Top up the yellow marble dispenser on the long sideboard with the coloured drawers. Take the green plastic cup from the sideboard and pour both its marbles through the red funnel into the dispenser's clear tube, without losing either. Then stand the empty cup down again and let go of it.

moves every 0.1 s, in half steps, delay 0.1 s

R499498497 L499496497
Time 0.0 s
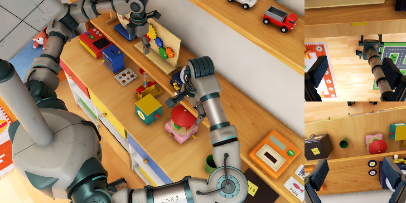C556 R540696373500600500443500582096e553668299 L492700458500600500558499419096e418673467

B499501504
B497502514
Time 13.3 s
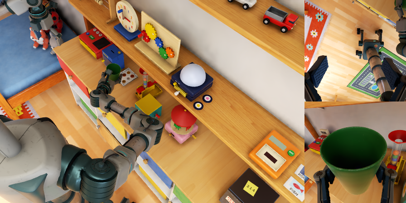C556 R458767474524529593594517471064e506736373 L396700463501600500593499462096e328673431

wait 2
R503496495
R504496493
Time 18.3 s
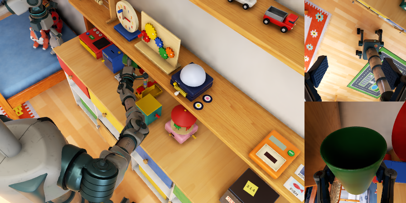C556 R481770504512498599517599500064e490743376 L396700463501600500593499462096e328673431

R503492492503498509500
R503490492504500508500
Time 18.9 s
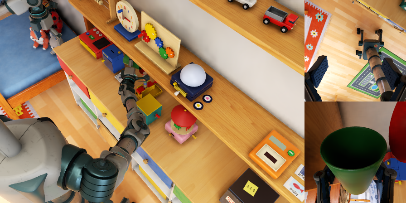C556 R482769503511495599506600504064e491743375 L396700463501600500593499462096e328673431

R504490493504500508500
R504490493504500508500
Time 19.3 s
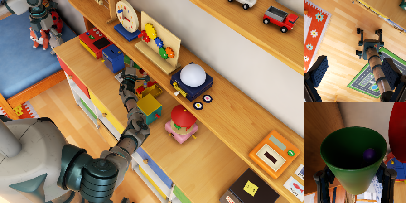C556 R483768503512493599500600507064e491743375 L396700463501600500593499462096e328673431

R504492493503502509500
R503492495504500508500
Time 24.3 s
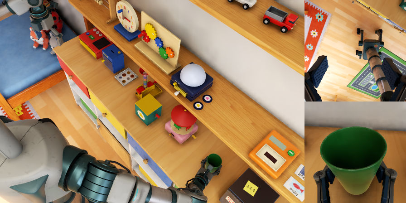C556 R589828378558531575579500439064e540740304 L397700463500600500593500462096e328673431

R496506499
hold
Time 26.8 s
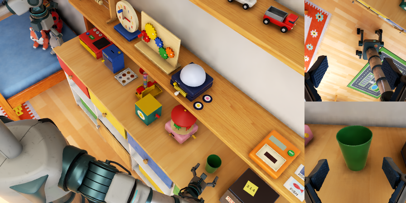C556 R578821364559531575579500438095e544730292 L396700463500600500593500462096e328673431

R475472469
R481480478
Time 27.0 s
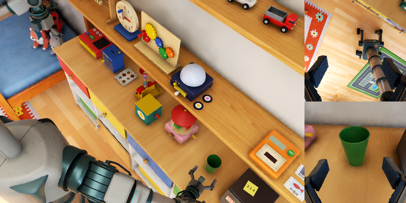C556 R575817359559531575579500438095e545726289 L396700463500600500593500462096e328673431

R489486488
hold
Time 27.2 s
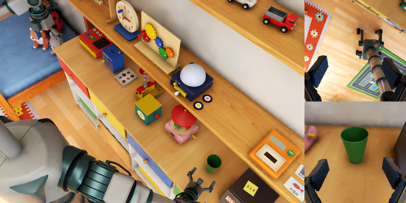C556 R573815356558531575579500438095e545724287 L396700463500600500593500462096e328673431

R497496501500500500500
hold
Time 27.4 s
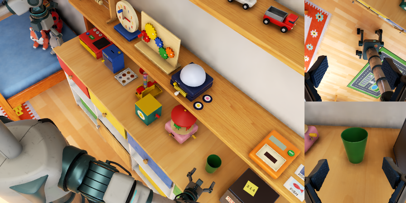C556 R573815356558531575579500438095e545723287 L396700463500600500593500462096e328673431

hold
hold
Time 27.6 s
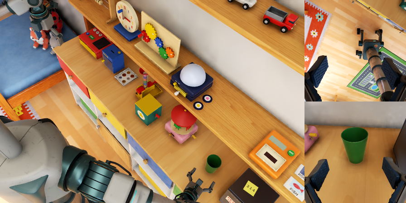C556 R572815356558531575579500438095e545723287 L396700463500600500593500462096e328673431

hold
hold
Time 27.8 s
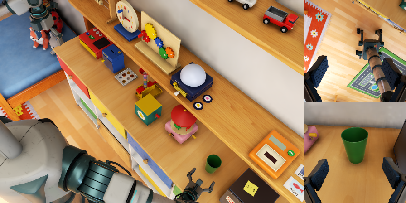C556 R572815356558531575579500438095e545723287 L396700463500600500593500462096e328673431

hold
hold
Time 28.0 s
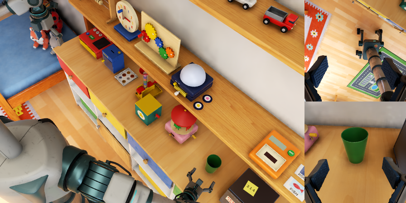C556 R572815356558531575579500438095e545723287 L396700463500600500593500462096e328673431

hold
hold
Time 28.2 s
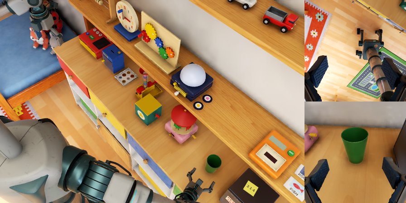C556 R572815356558531575579500438095e545723287 L396700463500600500593500462096e328673431

done
